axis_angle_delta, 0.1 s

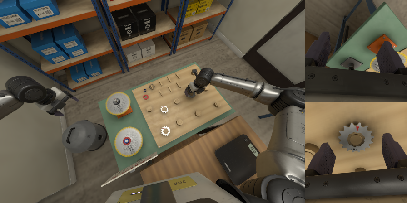R 475 -346 55, 1 0 -100, 11 -99 0, 86. L 460 380 203, 0 0 -100, 70 -71 0, 85. Base. Camera 215 -11 687, 35 -7 -93, -19 -98 0

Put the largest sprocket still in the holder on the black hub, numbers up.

right position: 0.0 0.0 -1.8; rotation: 0.09 0.44 0.89 1.1
left position: 0.0 0.0 0.0
base: 0.0 0.0 0.0
